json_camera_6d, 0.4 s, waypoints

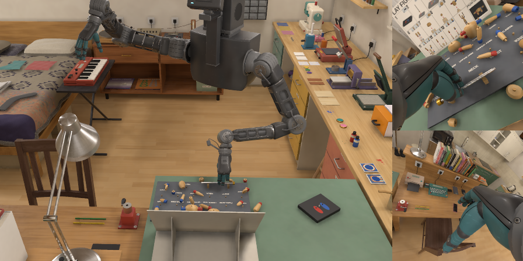R -482 -356 1690, 0 85 52, -52 45 -73, 96, tips 15 -12 123, 21 106 124, 4 106 125, -13 107 122. L 122 251 1785, -1 86 52, 4 -52 86, 2, tips 15 -38 124, 23 -55 126, 7 -55 125, -10 -40 61. Base. Camera 1186, 0 -85 -52
{"right": {"position": [-0.482, -0.356, 1.690], "rotation": [0.856, 0.267, -0.442, -0.516, 0.448, -0.730], "gripper": 0.096, "thumb": [0.015, -0.012, 0.123], "index": [0.021, 0.106, 0.124], "middle": [0.004, 0.106, 0.125], "ring": [-0.013, 0.107, 0.122]}, "left": {"position": [0.122, 0.251, 1.785], "rotation": [-0.999, -0.025, 0.029, 0.038, -0.516, 0.856], "gripper": 0.002, "thumb": [0.015, -0.038, 0.124], "index": [0.023, -0.055, 0.126], "middle": [0.007, -0.055, 0.125], "ring": [-0.010, -0.040, 0.061]}, "base": [0.000, 0.000, 0.000]}

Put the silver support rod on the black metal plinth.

{"right": {"position": [-0.482, -0.356, 1.690], "rotation": [0.856, 0.267, -0.442, -0.516, 0.448, -0.730], "gripper": 0.096, "thumb": [0.015, -0.012, 0.123], "index": [0.021, 0.106, 0.124], "middle": [0.004, 0.106, 0.125], "ring": [-0.013, 0.107, 0.122]}, "left": {"position": [0.122, 0.228, 1.770], "rotation": [-0.999, -0.025, 0.028, 0.037, -0.515, 0.856], "gripper": 0.000, "thumb": [0.016, -0.052, 0.119], "index": [0.022, -0.046, 0.123], "middle": [0.006, -0.047, 0.122], "ring": [-0.010, -0.042, 0.056]}, "base": [0.000, 0.000, 0.000]}
